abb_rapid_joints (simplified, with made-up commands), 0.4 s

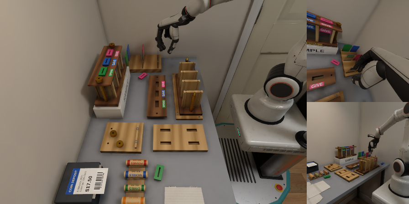R joints 30 -8 119 -9 33 -1, 538 -247 156, 8 2 -100, 82 -58 5, 24, tips 21 44 176, 34 89 178, 9 90 178, -14 57 93, -30 56 85. Torso joints 377. Base. Camera 516 563 620, 8 -67 -73, -100 -9 -3
MoveAbsJ [29.9,-7.7,119.3,-9.4,32.8,-1.1], v10, fine, tool0;
g_MoveTo 24.5;
Set_thumb [21.4,43.6,176.5];
Set_index [34.1,89.1,177.9];
Set_middle [9.4,89.6,178.1];
Set_ring [-13.6,56.7,93.5];
Set_little [-30.0,55.5,84.9];
Set_torso [376.7];
Set_base [0.0,0.0,0.0];

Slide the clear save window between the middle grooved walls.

MoveAbsJ [35.6,-0.6,112.9,16.7,37.2,-45.1], v300, fine, tool0;
g_MoveTo 24.4;
Set_thumb [21.4,44.3,176.6];
Set_index [34.1,89.4,177.9];
Set_ring [-13.7,56.7,93.2];
Set_little [-29.7,55.5,85.0];
Set_base [-0.1,0.0,0.0];
